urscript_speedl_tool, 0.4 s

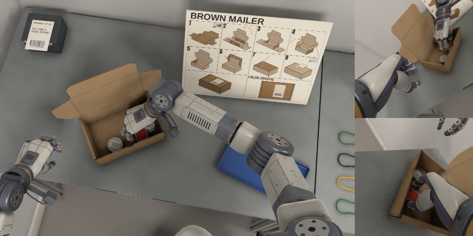R -131 1221 381, 0 100 -1, -94 0 -33, 36, tips 15 22 124, 24 72 125, 6 72 125, -10 43 56, -22 42 51. L -359 1086 271, 6 98 20, -27 21 -94, 26, tips 15 -26 125, 21 -67 126, 4 -67 125, -12 -68 122, -27 -70 109. Camera 1245, -1 94 33, 100 1 0

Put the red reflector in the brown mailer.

speedl(in_tool([0.001, 0.001, 0.011, 0.00, 0.00, 0.00]), a=5) # right
rq_move(199) # right
set_thumb([0.000, 0.000, 0.000]) # right
set_index([0.000, 0.000, 0.000]) # right
set_middle([0.000, 0.000, 0.000]) # right
set_ring([0.000, 0.000, 0.000]) # right
set_little([0.000, 0.000, 0.000]) # right
speedl(in_tool([0.000, 0.000, 0.000, 0.00, 0.00, 0.00]), a=5) # left
rq_move(185) # left
set_thumb([0.000, 0.000, 0.000]) # left
set_index([0.000, 0.000, 0.000]) # left
set_middle([0.000, 0.000, 0.000]) # left
set_ring([0.000, 0.000, 0.000]) # left
set_little([0.000, 0.000, 0.000]) # left
